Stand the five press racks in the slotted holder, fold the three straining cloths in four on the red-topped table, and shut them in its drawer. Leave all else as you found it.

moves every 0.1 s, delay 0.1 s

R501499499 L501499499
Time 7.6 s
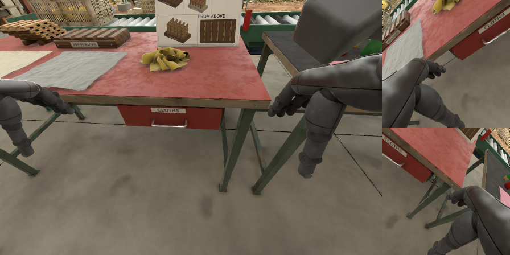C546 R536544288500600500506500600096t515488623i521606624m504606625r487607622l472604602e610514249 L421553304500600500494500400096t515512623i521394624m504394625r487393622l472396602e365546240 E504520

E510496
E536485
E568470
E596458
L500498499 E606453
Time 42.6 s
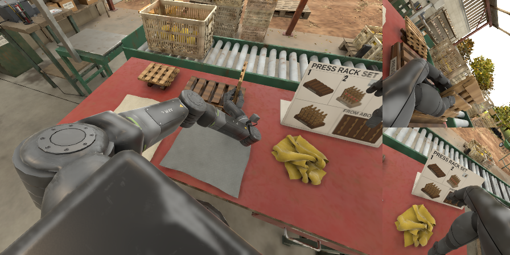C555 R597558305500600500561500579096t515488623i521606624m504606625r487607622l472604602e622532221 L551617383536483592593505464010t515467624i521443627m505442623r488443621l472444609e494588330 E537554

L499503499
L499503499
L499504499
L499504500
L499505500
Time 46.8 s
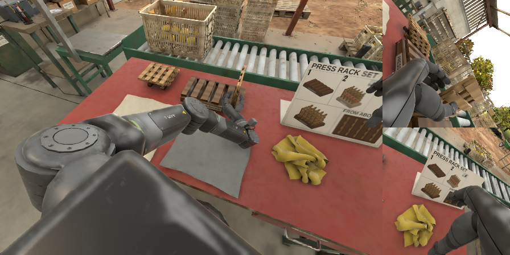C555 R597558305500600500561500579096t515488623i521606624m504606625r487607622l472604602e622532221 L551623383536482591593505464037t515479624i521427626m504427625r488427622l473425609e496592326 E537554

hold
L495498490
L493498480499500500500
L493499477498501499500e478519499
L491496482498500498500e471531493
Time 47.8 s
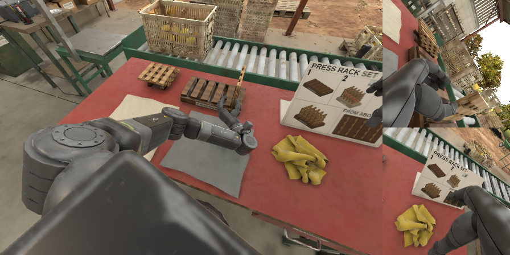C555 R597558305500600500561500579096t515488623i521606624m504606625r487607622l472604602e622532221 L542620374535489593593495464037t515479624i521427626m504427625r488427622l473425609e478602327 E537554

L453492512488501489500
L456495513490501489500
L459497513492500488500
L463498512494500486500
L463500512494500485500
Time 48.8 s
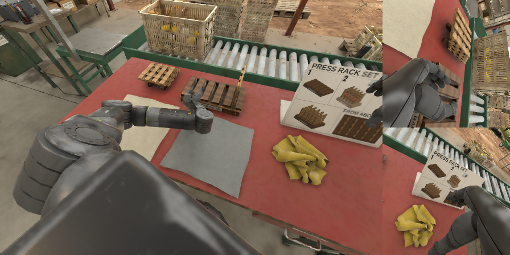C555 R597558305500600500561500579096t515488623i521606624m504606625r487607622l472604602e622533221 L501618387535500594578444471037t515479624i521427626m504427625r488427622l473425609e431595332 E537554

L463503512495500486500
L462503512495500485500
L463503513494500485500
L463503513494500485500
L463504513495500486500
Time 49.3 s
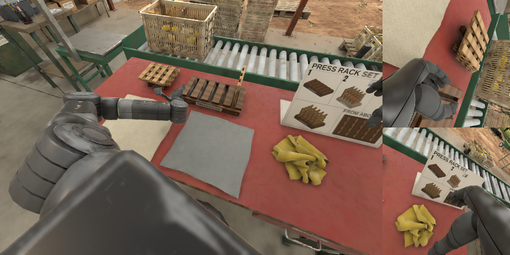C555 R597558305500600500561500579096t515488623i521606624m504606625r487607622l472604602e623533221 L482620394535500594560423478037t515479624i521427626m504427625r488427622l473425609e411583329 E537554

L463504513495500486500
L463504513494500485500
L463505513494500485500
L463505514494500485500
L465505513495500486500
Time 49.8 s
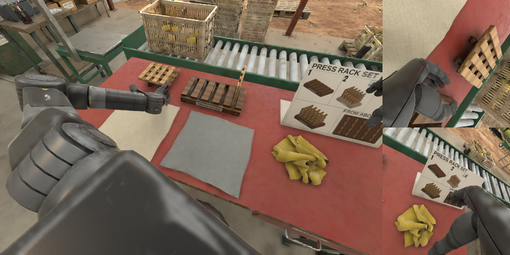C555 R597558305500600500561500579096t515488623i521606624m504606625r487607622l472604602e623533221 L463623402535500594537408486037t515479624i521427626m504427625r488427622l473425609e398564324 E537554

L464506514495500487500
L466508515495500489500
L466510518496500490500
L468512519497500490500
L467513521497500490500
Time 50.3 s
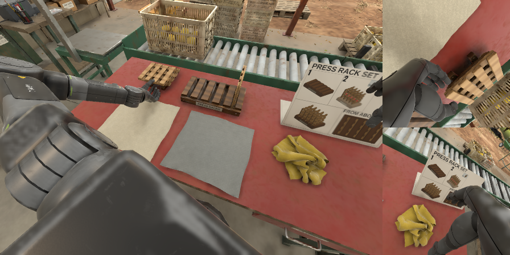C555 R597558305500600500561500579096t515488623i521606624m504606625r487607622l472604602e623533221 L445627410535500594516401494037t515479624i521427626m504427625r488427622l473425609e394553322 E537554

L469513520496501491500
L475511516496501492500
L482508511497500494500
L490505505
hold
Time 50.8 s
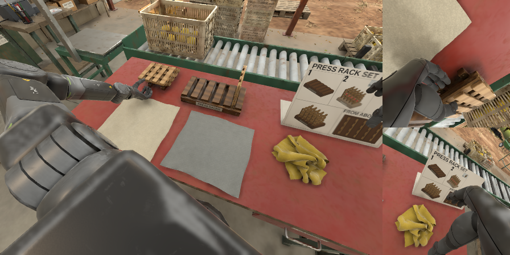C555 R597558305500600500561500579096t515488623i521606624m504606625r487607622l472604602e623533221 L431634419536500593501400500037t515479624i521427626m504427625r488427622l473425609e395556322 E537554

hold
hold
hold
hold
L502498500
hold
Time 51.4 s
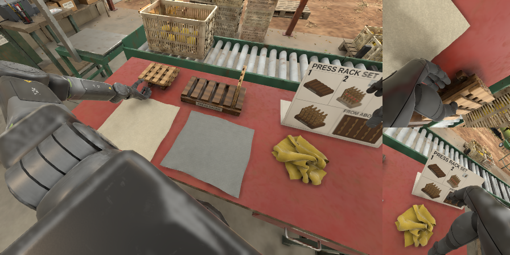C555 R597558305500600500561500579096t515488623i521606624m504606625r487607622l472604602e623533221 L430635420535500594500400500037t515479624i521427626m504427625r488427622l473425609e394556322 E537554

hold
hold
L502499502
L504499505
L505498509
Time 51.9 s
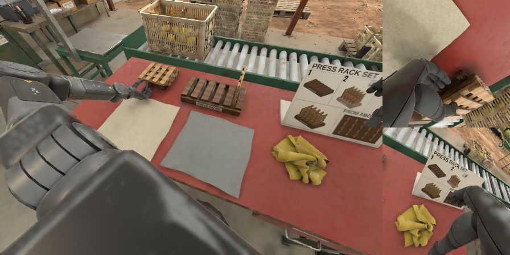C555 R597558305500600500561500579096t515488623i521606624m504606625r487607622l472604602e623533221 L430634421535500594500400500037t515479624i521427626m504427625r488427622l473425609e395557322 E537554

L506498512
L507498513
L507498513
L506499510
L504498507
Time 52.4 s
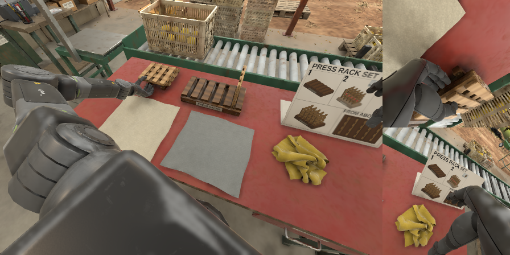C555 R597558305500600500561500579096t515488623i521606624m504606625r487607622l472604602e623533221 L433634427535500594500400500037t515479624i521427626m504427625r488427622l473425609e398560325 E537554

L502499503
L501498501
hold
hold
hold
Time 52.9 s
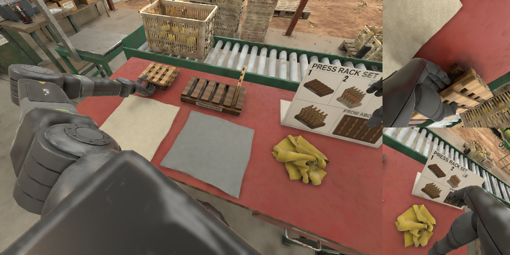C555 R597558305500600500561500579096t515488623i521606624m504606625r487607622l472604602e623533221 L434634429535500594500400500037t515479624i521427626m504427625r488427622l473425609e399561326 E537554

hold
hold
L500498499
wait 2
L500499499
hold
Lt500498500i500504500m500503500r499503500l500503500
Lt500496500i500506500m500505500r499505500l500506500
Li500506500m500505500r500505500
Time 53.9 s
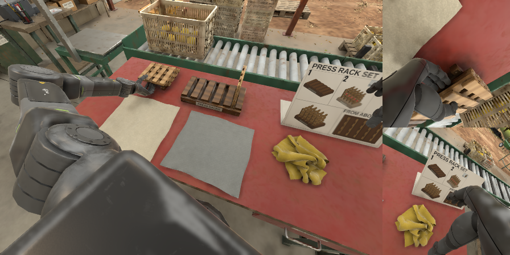C555 R597558305500600500561500579096t515488623i521606624m504606625r487607622l472604602e623533221 L434634429535500594500400500035t515478624i521429626m504428626r487428622l473426609e399561326 E537554

Lt499496501i500506500m500500499r500505500l500505500
Lt499497500i500501499r500505500l500505500
Lt500496500i500501499r500505500l500505500
Lt500495500r500505500l500505500
Li500499500r500505500l500504500
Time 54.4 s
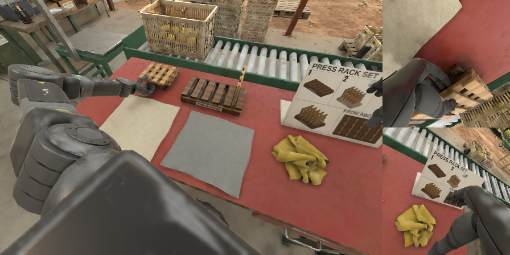C555 R597558305500600500561500579096t515488623i521606624m504606625r487607622l472604602e623533221 L434634429535500594500400500026t515473624i521434625m504429625r487437622l472435609e399561326 E537554

Lt500496500r500505500l500504500
Lt500495500r500505500l500504500
Lt500495500r500501500l500504500
Lt501491497i500503499m500501500r500495499l500494500
Lt503475490i500512497m500506499
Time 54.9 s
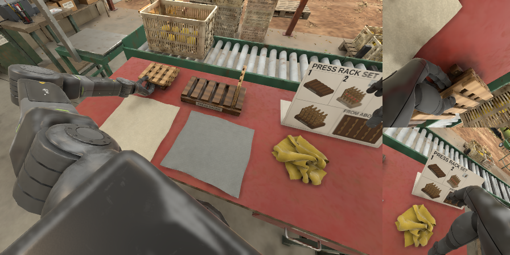C555 R597558305500600500561500579096t515488623i521606624m504606625r487607622l472604602e623533221 L434634429535500594500400500022t515468625i521433625m504429625r487440622l472441609e399561326 E537554

Lt505461479i499520493m500511497
Lt505461478i499519493m500510497r501501500
Lt505463479i499521492m500508497r501507498l500501500
Li500522491l500502500
Lr500508497
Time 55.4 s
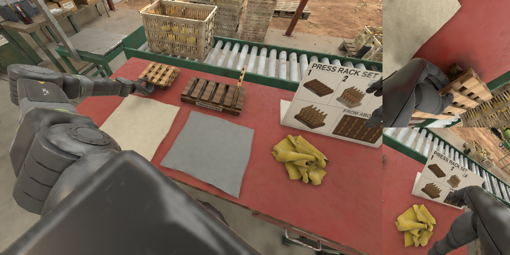C555 R597558305500600500561500579096t515488623i521606624m504606625r487607622l472604602e623533221 L434634429535500594500400500010t515462623i520437624m504436623r488436621l472434609e399561326 E537554

hold
L502501498500500499500r500506498
hold
hold
L501501499
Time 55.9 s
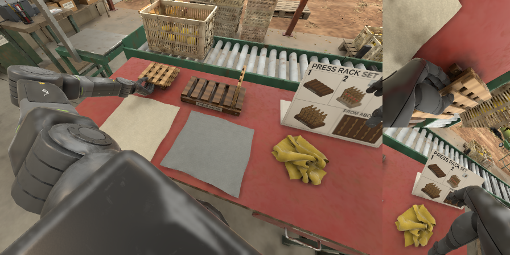C555 R597558305500600500561500579096t515488623i521606624m504606625r487607622l472604602e623533221 L434634429535499594499400500010t516462623i522438624m504437623r487437621l472436609e399561326 E537554

hold
hold
L501493498
L501483497500500501500
L502470495501500503500
L505461493502500505500
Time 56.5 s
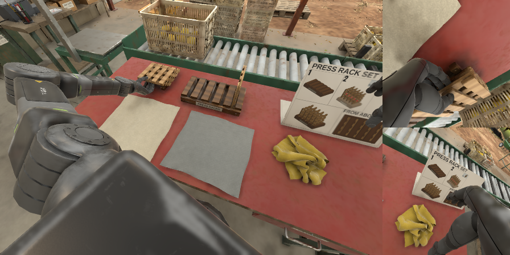C555 R597558305500600500561500579096t515488623i521606624m504606625r487607622l472604602e623533221 L434631428535500594500400500010t516462623i522438624m504436623r487437621l472436609e398559325 E537554

L512457489503500507500
L519459487503500509500
L524465488504500511500
L526474489505500512500
L527481490506501513500m501505499r501506498
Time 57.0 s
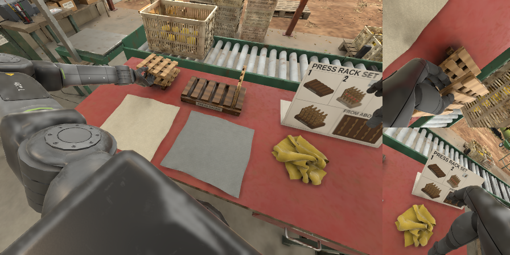C555 R597558305500600500561500579096t515488623i521606624m504606625r487607622l472604602e623533221 L440613423535501594514401496010t516462623i522438624m504437623r487437621l472436609e393550321 E537554

L528484490507501513500
L531485489507501514500
L532487488507500514500
L534488487507500514500
L535490486507501514500
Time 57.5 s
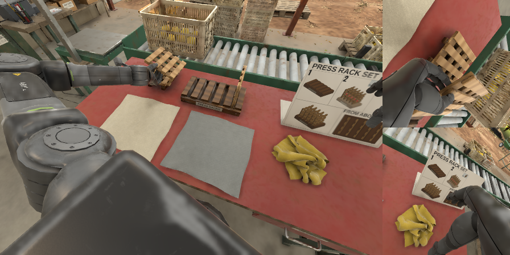C555 R597558305500600500561500579096t515488623i521606624m504606625r487607622l472604602e623533221 L455605418535500594538408486010t516462623i522438624m505436623r488437621l472436609e396553324 E537554

L537490486507501514500
L537491487507500514500
L537493487507500514500
L538494486507500515500
L538495486506500514500e531515519
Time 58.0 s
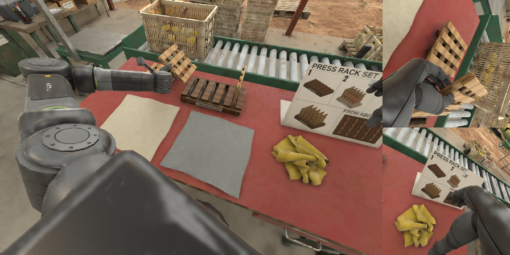C555 R597558305500600500561500579096t515488623i521606624m504606625r487607622l472604602e623533221 L473602411537499593559423476010t516462623i522438624m505436623r488437621l472436609e407561333 E537554

L537496486506500514500e534514518
L536498486507500514500e535515516
L537499485508500514500
L537500485509499514500
L537500486509499513500
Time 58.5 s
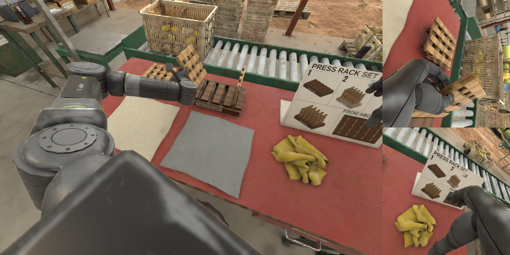C555 R597558305500600500561500579096t515488623i521606624m504606625r487607622l472604602e623533221 L492601404537499593577444468010t516462623i522438624m505436623r488437621l472436609e424569341 E537554

L538502486508499513500t506463478i498522490r500505499
L538502486508499513500
L538503485508499514500
L538504485509499513500
L539506485509499513500
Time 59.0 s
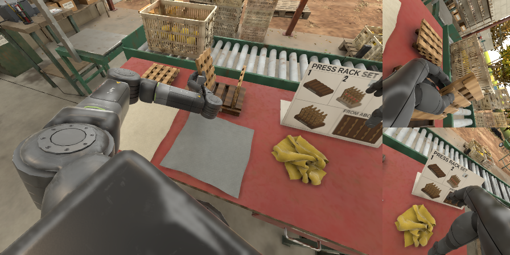C555 R597558305500600500561500579096t515488623i521606624m504606625r487607622l472604602e622533221 L511602398536494593588469464010t516462623i522437624m505436624r487437621l472436609e446577345 E537554

L538507485508499513500t505464479i498523490m500505498r501506498
L539507485508499513500
L538507486508499513500
L531507488507499511500
L523506491505499508500
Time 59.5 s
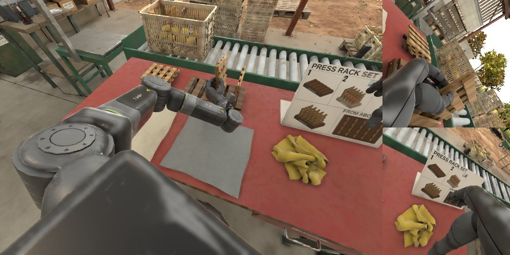C555 R597558305500600500561500579096t515488623i521606624m504606625r487607622l472604602e622532221 L531606391536489593593496463009t516461623i516436624m504437623r488439620l472436609e469583342 E537554

L512503495502500504500
hold
hold
hold
Lt505465480i504525490r500503499
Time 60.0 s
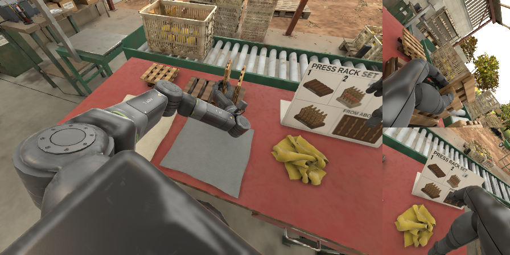C555 R597558305500600500561500579096t515488623i521606624m504606625r487607622l472604602e622533221 L537608388536489592593505464010t516461623i516436624m504436623r488439620l472436609e476585340 E537554

hold
hold
L499500501501500500500
L500501502l501502500
L501503503502500501500
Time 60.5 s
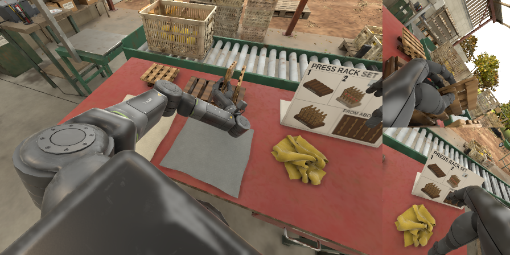C555 R597558305500600500561500579096t515488623i521606624m504606625r487607622l472604602e622533221 L537608389537488592593505463010t517462623i531438624m505436623r487437621l472435609e476585340 E537554

L501503503502501501500i488524489r501506498
L501504504502501502500
L501504504t503463479i488526488l501501500
L501504503502500502500i487525487l499501500
L500504502502501502500
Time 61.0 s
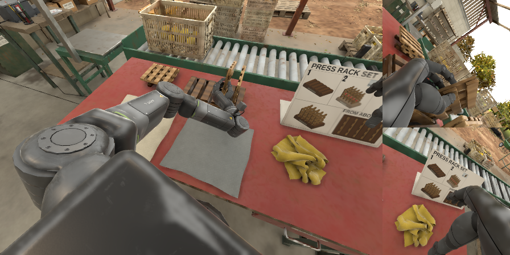C555 R597558305500600500561500579096t515488623i521606624m504606625r487607622l472604602e622533221 L539610391538487592592507462010t517462623i530438625m505437623r488438621l474437609e477586339 E537554

L501504501502501502500t507464479i497526488l499500500
L501504502502501501500
L501505502502501501500t507464479r500504499l500498500
L500505502502501502500
L500506501502501502500
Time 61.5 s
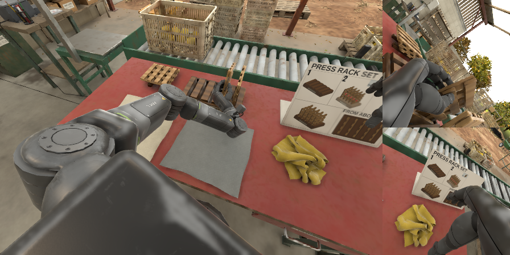C555 R597558305500600500561500579096t515488623i521606624m504606625r487607622l472604602e622533221 L540613392540485591592510462010t516462623i525437625m505437623r488438621l473437609e479588338 E537554

L499506501i494527487l500502500
L499506500
L499505500
L499505500i497526488r501504499l500499500
L499505499
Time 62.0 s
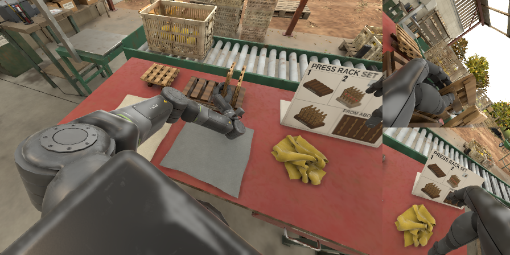C555 R597558305500600500561500579096t515488623i521606624m504606625r487607622l472604602e622533221 L540616392540484590591513461010t516462623i523437624m504437623r488439621l473438609e480589336 E537554

L499505498
L499504497i502524490
L498504495
L498505494
L498505494t502465480i498526488r500504499l500501500
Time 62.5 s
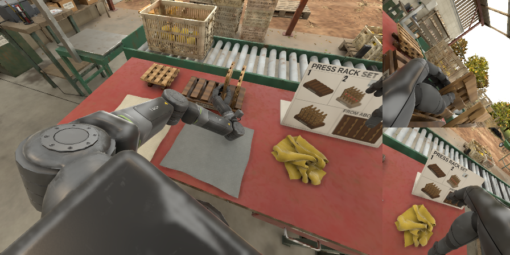C555 R597558305500600500561500579096t515488623i521606624m504606625r487607622l472604602e622533221 L539618391540484590591513461010t519461623i522436625m505437623r488439621l473436609e480591335 E537554

L499499499500500500500
L500498501t500465480i496527487
hold
hold
hold
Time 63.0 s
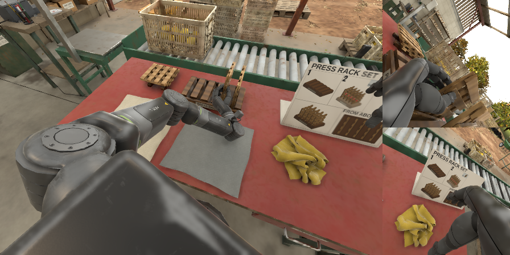C555 R597558305500600500561500579096t515488623i521606624m504606625r487607622l472604602e622533221 L539618391540484590591513462010t520462623i523437625m504437623r488439621l473437609e480591335 E537554

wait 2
L500499500500501500500t500465480r500503499l500499500
L500499502
L500499503500500499500
L500499504499500498500
L500500502
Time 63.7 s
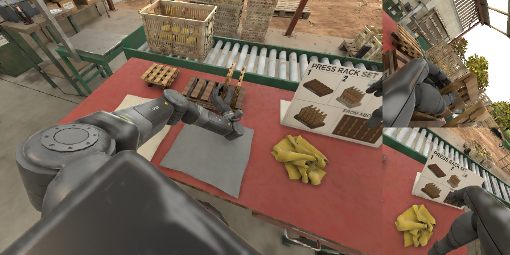C555 R597558305500600500561500579096t515488623i521606624m504606625r487607622l472604602e622533221 L540618392541484590591513461010t519461623i522437625m504437623r488439621l473436609e481591335 E537554

L499502500t499465480r501504499l500501500
L499504499
L499505498
L499505498
L498505498
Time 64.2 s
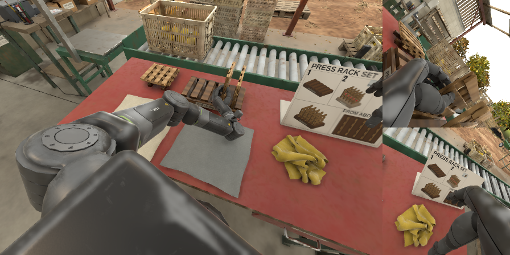C555 R597558305500600500561500579096t515488623i521606624m504606625r487607622l472604602e622533221 L540620392540484590591511461010t518461623i522437624m504437623r488438622l473437609e481592335 E537554

L498504498
L497504497
L497504497
L497504496
L498503496t499466481l499499500
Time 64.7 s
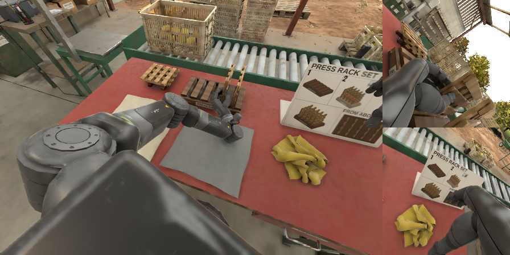C555 R597558305500600500561500579096t515488623i521606624m504606625r487607622l472604602e622533221 L539622390541484590591511461010t518461623i522437624m504437623r488438622l473437609e481593334 E537554

L498503496
L498504498
L498505498
L498506498
L499499499500500500500
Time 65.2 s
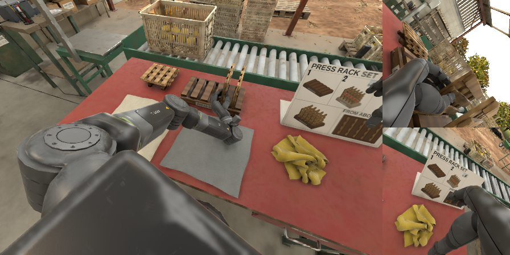C555 R597558305500600500561500579096t515488623i521606624m504606625r487607622l472604602e622533221 L538624389540483590591511461010t518462623i522437624m504437623r488438622l472436609e481594333 E537554

hold
hold
L499499499
hold
hold
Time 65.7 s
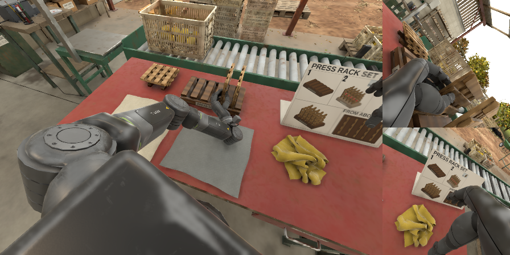C555 R597558305500600500561500579096t515488623i521606624m504606625r487607622l472604602e622533221 L538624389540483590592511461010t517462623i522437624m504437623r488438622l472436609e481594333 E537554

L499499499499500501500t498476489i498518493m500502499r500502499
Lt499494498i499504499m500501500r500501500
Lt500501500i500499500m500499500r500499500l500499500
Lt500501500i501499500m500498500r500498500l500498500
Lt500501500i501498500m500498500r500498500l500497500
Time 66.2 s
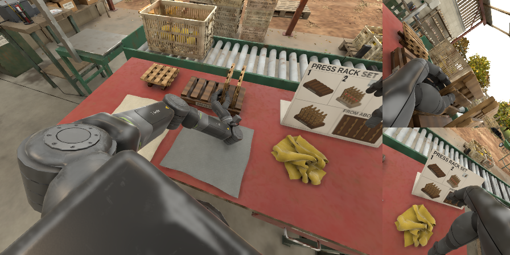C555 R597558305500600500561500579096t515488623i521606624m504606625r487607622l472604602e622533221 L539624389540484590591511461012t517463624i521436625m504436624r488438622l472436609e481594333 E537554

L499499499t500502500i500498500m500497500r500497500l500497500
Lt499510500i500493500m500493501r500492500l500492500
Lt499513500i499492500m500493501
hold
Lt499506501i499498501m500499501r499498500l500498500
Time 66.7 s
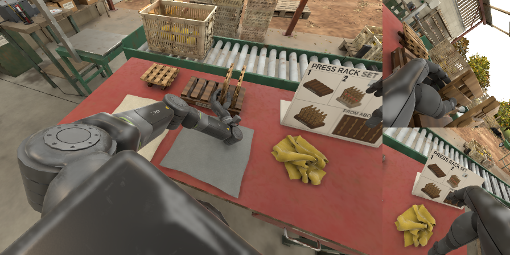C555 R597558305500600500561500579096t515488623i521606624m504606625r487607622l472604602e622533221 L538624389540484590591511461031t516474624i522427625m504428624r488429622l472427609e481594333 E537554

Li500501501m500501501
Li500503500
hold
hold
hold
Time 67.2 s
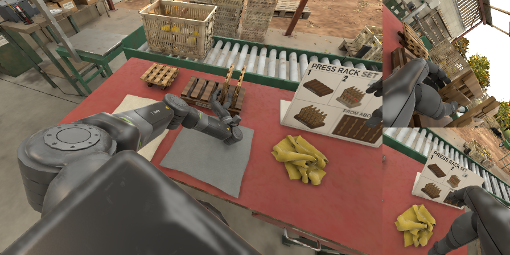C555 R597558305500600500561500579096t515488623i521606624m504606625r487607622l472604602e622533221 L538624389540484590591511461034t516478625i521429625m504429625r487428622l473426609e481594333 E537554

hold
hold
L498500500
hold
hold
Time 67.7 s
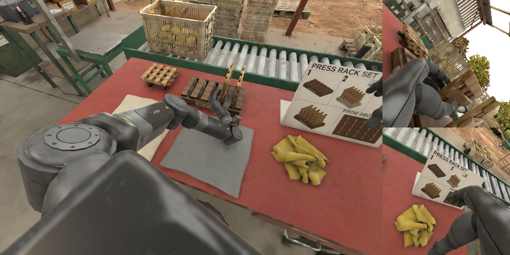C555 R597558305500600500561500579096t515488623i521606624m504606625r487607622l472604602e622533221 L538624389540484590591511461034t516478625i521429625m504429625r487428622l473426609e480594333 E537554

hold
L496498489
L492497479
L490496473499501499500e484507500
L489494474498500497500e474519493
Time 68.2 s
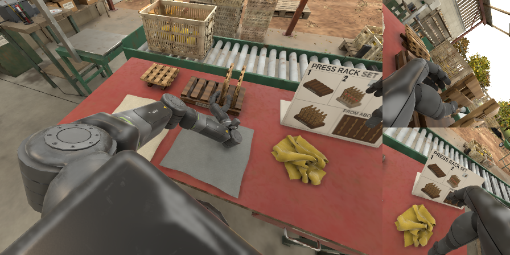C555 R597558305500600500561500579096t515488623i521606624m504606625r487607622l472604602e622533221 L536624384540484590591511461034t516478625i521429625m504429625r487428622l473426609e479594333 E537554

L485493484495499493500e471518494
L482491495492499490500e473507501
L477489502490499488500
L472490505489499487500
L467491507489499487500
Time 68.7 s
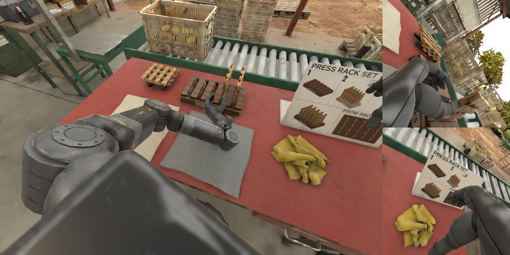C555 R597558305500600500561500579096t515488623i521606624m504606625r487607622l472604602e622533221 L527620379537491592592493462034t515478625i521429625m504429625r487428622l473426609e465599334 E537554

L466492509489499488500t500497500i500502501m500502500r500502500l500502500
L466494509490499488500t500495499i500501500m500501500
L467495510491499487500t500488497i500505499m500503499
L468498510492499486500t499499500i500501500m500501500
L467499511493499485500
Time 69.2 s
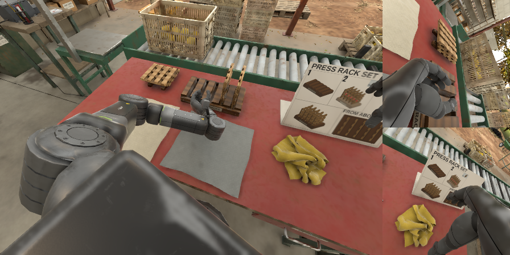C555 R597558305500600500561500579096t515488623i521606624m504606625r487607622l472604602e622533221 L511617384535500594588465467024t516470623i521432625m504431625r487430622l473428609e446594337 E537554

L467500511493499485500
L466500512494499485500
L465501512494499485500
L463502513494499485500
L463502513493500485500
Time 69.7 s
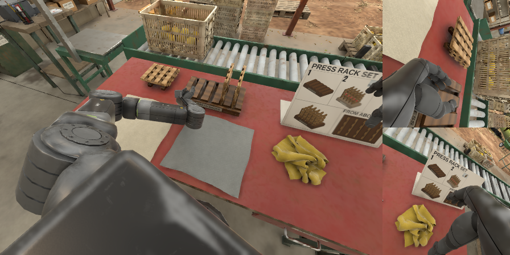C555 R597558305500600500561500579096t515488623i521606624m504606625r487607622l472604602e622533221 L493619391534502594575440474029t515474625i521431626m504431625r487430622l473428609e427588335 E537554

L463503513493500485500
L463503513493499485500
L463503514494499485500
L462503515494499485500
L462504515493499485500
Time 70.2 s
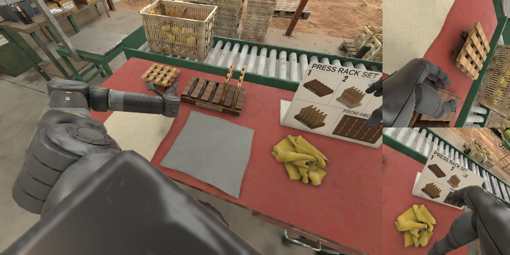C555 R597558305500600500561500579096t515488623i521606624m504606625r487607622l472604602e623533221 L475621398533503594556419483029t515475625i521431626m504431625r487430622l473428609e409575330 E537554

L463504515493499485500
L464505514493500485500
L465505514493500485500
L466506515493500485500
L468507515494500487500
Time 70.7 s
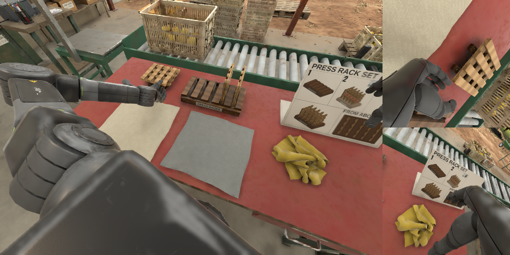C555 R597558305500600500561500579096t515488623i521606624m504606625r487607622l472604602e623533221 L456624407533506594532406494029t515475625i521431626m504431625r487430622l473428609e397559325 E537554

L469509517495500489500
L471512519496500490500
L472515522496500490500
L474518525496500490500
L476519525496500491500
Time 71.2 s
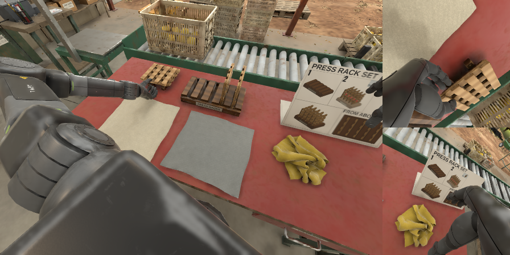C555 R597558305500600500561500579096t515488623i521606624m504606625r487607622l472604602e623533221 L440630417534507594513401503029t515475625i521431626m504431625r487430622l473428609e395554323 E537554

L480517521497500492500
L486511515498500494500
L493505507
hold
hold
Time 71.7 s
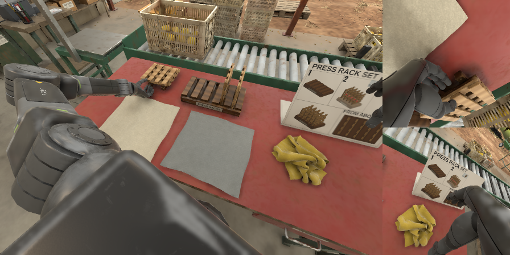C555 R597558305500600500561500579096t515488623i521606624m504606625r487607622l472604602e623533221 L433637426535507593502400507029t515475625i521431626m504431625r487430622l473428609e398560325 E537554

hold
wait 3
L502498499
hold
hold
hold
